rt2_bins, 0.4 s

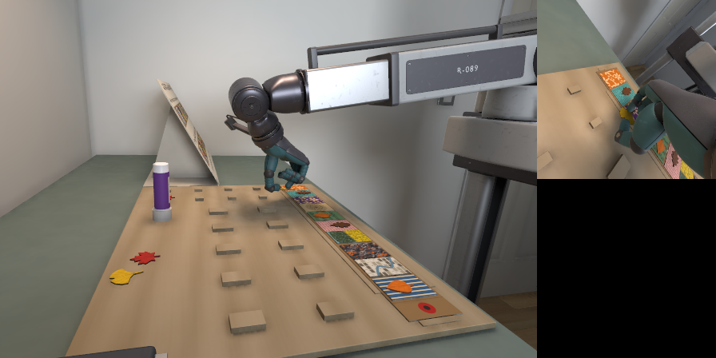R 543 -158 892, 0 0 -100, -96 -27 0, 2, tips 18 33 103, 18 65 105, 7 33 73, -8 29 66, -17 31 58. Base. Camera 830 454 1100, -37 -89 -26, -93 36 5

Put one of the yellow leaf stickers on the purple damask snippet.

0 99 135 123 128 126 119 255 128 128 128 128 128 128 128 128 128 128 128 128 128 128 128 128 128 128
